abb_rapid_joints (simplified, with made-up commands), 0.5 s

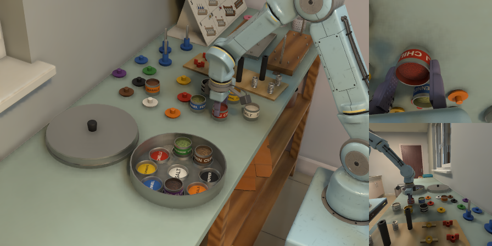R joints 20 29 12 113 -21 45 -14, 508 -89 37, -1 0 -100, 0 100 0, 47. Torso joints 432. Camera 77 1107 920, 33 -73 -59, -89 -44 5
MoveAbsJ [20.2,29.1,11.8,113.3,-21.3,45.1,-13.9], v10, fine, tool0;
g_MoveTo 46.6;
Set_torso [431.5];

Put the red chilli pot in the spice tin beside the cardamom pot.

MoveAbsJ [16.0,23.5,13.2,107.8,-22.8,58.2,-14.6], v200, fine, tool0;
g_MoveTo 37.9;
